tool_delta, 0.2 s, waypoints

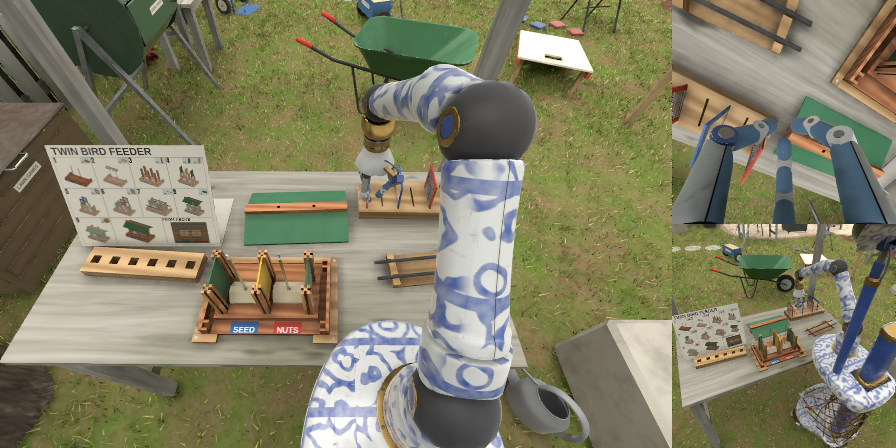R 94 605 539, 1 100 -8, -100 2 2, 20, tips 0 -18 146, 15 9 146, -15 9 147. Base. Head 0 54. Camera 1593, 0 81 59, 100 0 0

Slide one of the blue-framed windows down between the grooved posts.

R447461502500495500499i500500500m500500500 B500500500 E500500
